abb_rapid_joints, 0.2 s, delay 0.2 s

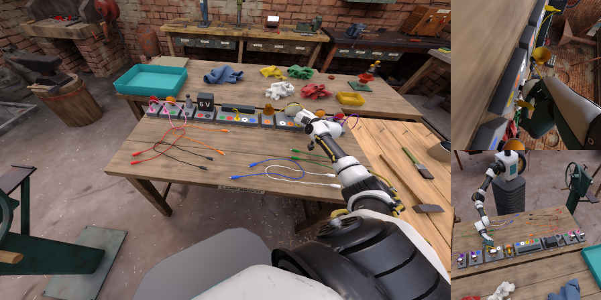R joints 12 57 71 66 -17 -82, 536 -698 865, 54 -71 -46, 80 59 3, 2, tips 18 34 106, 18 57 109, 6 45 62, -10 43 56, -22 42 50. Torso joints 297. Base. Camera 99 -38 1391, 57 -27 -78, -39 -92 2
MoveAbsJ [11.9,56.7,70.8,65.6,-17.4,-81.8], vmax, fine, tool0;
g_MoveTo 2.3;
Set_thumb [17.9,33.7,106.5];
Set_index [18.3,57.2,108.5];
Set_middle [6.4,44.8,62.1];
Set_ring [-10.3,43.4,55.5];
Set_little [-22.2,42.0,50.4];
Set_torso [297.1];
Set_base [0.0,0.0,0.0];

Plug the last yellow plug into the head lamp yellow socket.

MoveAbsJ [18.9,60.8,60.0,106.4,-31.5,-125.4], vmax, fine, tool0;
g_MoveTo 0.0;
Set_thumb [18.9,45.3,100.3];
Set_index [21.0,45.5,101.0];
Set_ring [-10.6,42.9,56.2];
Set_little [-21.9,42.0,50.3];
Set_base [0.1,0.2,0.0];
